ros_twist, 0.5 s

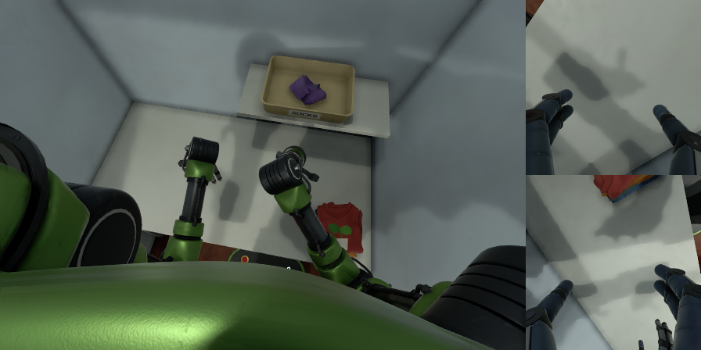R 403 -12 282, 17 0 -98, -93 34 -16, 109, tips 0 -64 145, 12 63 147, -12 63 147. L 422 283 171, 0 0 -100, 74 67 0, 109, tips 0 64 146, 12 -62 147, -12 -62 147. Base. Camera 90 12 967, 39 7 -92, 19 -98 0

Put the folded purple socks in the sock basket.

finished: true
